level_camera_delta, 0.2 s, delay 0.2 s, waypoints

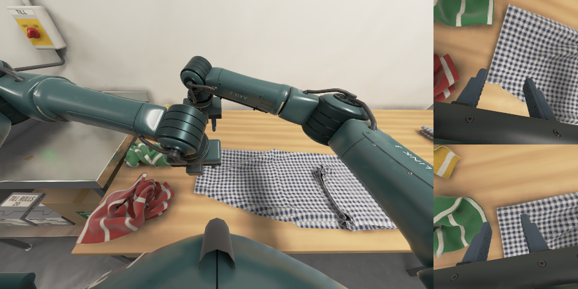R -38 320 428, 4 95 29, 100 -4 1, 45. L -43 326 267, 3 90 43, 100 -4 1, 56. Base. Head 0 43. Camera 1281, 0 68 73, 100 0 0

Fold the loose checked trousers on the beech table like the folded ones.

R501500500 L501500500 B502513500
